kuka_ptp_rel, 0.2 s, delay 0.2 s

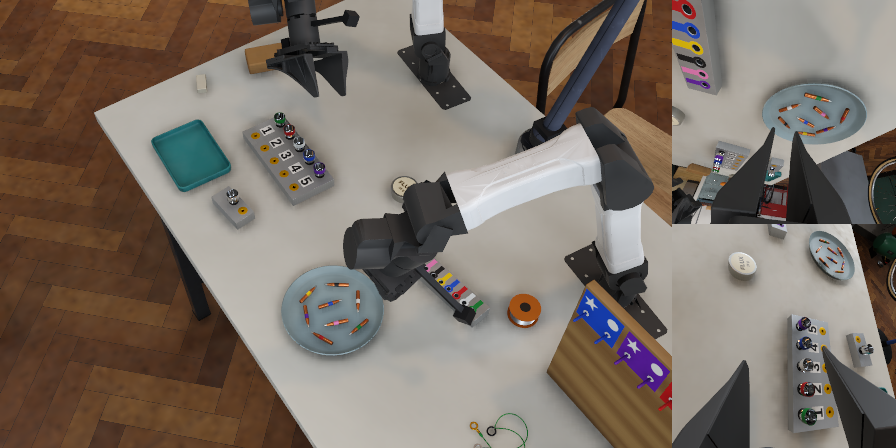R joints -22 4 120 61 41 38, 325 -250 121, 23 73 -65, 81 22 54, 75. L joints 14 17 90 58 67 -53, 427 171 98, 13 -44 -89, 94 33 -2, 19. Camera 764 709 1162, -24 -53 -81, -89 45 -2

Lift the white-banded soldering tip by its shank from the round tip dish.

R: PTP_REL {A1 7.32, A2 1.55, A3 -4.26, A4 -0.13, A5 3.23, A6 -7.99}
L: PTP_REL {A1 1.47, A2 6.83, A3 -7.92, A4 6.41, A5 -1.23, A6 -14.99}
L: GRIP(19.6)
